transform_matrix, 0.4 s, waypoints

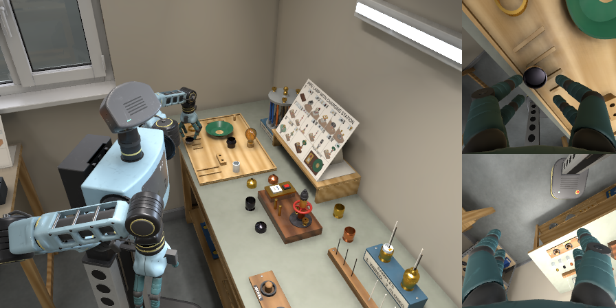R 269 -388 425, 0 0 -100, 0 100 0, 112, tips 19 -66 131, 19 66 131, -19 66 131, -19 -66 131. L -1 719 73, 1 -1 -100, 100 -10 1, 48, tips 19 32 131, 19 -32 131, -19 -32 131, -19 32 131. Base. Camera 531 -869 1175, -16 79 -59, 98 20 0
right matrix: -1.000 -0.001 -0.001 0.269 -0.001 1.000 0.001 -0.388 0.001 0.001 -1.000 0.425; gripper: 0.112; thumb: 0.019 -0.066 0.131; index: 0.019 0.066 0.131; middle: -0.019 0.066 0.131; ring: -0.019 -0.066 0.131
left matrix: 0.096 0.995 0.009 -0.001 0.995 -0.096 -0.010 0.719 -0.009 0.010 -1.000 0.073; gripper: 0.048; thumb: 0.019 0.032 0.131; index: 0.019 -0.032 0.131; middle: -0.019 -0.032 0.131; ring: -0.019 0.032 0.131
base: 0.000 0.000 0.000

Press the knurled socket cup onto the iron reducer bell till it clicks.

right matrix: -1.000 -0.001 -0.002 0.269 -0.001 1.000 0.000 -0.388 0.002 0.000 -1.000 0.425
left matrix: 0.092 0.996 -0.001 -0.009 0.996 -0.092 -0.004 0.726 -0.004 -0.001 -1.000 0.070; gripper: 0.049; index: 0.019 -0.033 0.131; ring: -0.019 0.031 0.131
